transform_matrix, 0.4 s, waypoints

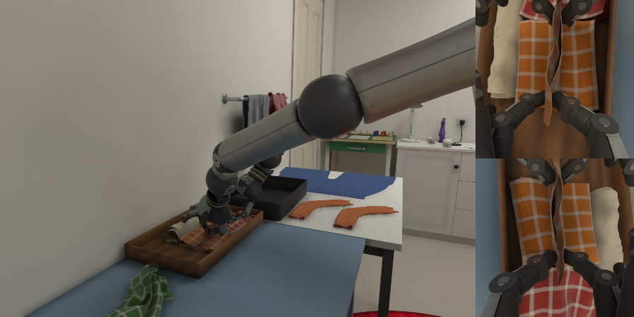R 748 -3 68, 41 46 -79, 88 0 47, 0, tips 0 -6 145, 23 86 142, 0 11 148, -23 78 145. L 752 100 67, 42 -45 -79, -88 -1 -47, 0, tips 0 4 144, 23 -87 141, 0 -12 147, -23 -78 145. Camera 283 869 448, 43 -88 -19, -90 -44 0
right matrix: -0.215 0.884 0.415 0.748 0.890 0.003 0.457 -0.003 0.403 0.467 -0.787 0.068; gripper: 0.000; thumb: 0.000 -0.006 0.145; index: 0.023 0.086 0.142; middle: 0.000 0.011 0.148; ring: -0.023 0.078 0.145
left matrix: -0.204 -0.883 0.422 0.752 -0.895 -0.007 -0.446 0.100 0.397 -0.469 -0.789 0.067; gripper: 0.000; thumb: 0.000 0.004 0.144; index: 0.023 -0.087 0.141; middle: 0.000 -0.012 0.147; ring: -0.023 -0.078 0.145

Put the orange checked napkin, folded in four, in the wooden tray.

right matrix: -0.193 0.907 0.373 0.750 0.892 0.004 0.452 -0.002 0.409 0.420 -0.810 0.062; thumb: 0.000 0.005 0.139; middle: 0.000 -0.010 0.138
left matrix: -0.184 -0.905 0.384 0.752 -0.893 -0.008 -0.449 0.101 0.410 -0.425 -0.807 0.062; thumb: 0.000 -0.004 0.140; index: 0.023 -0.090 0.139; middle: 0.000 0.005 0.140
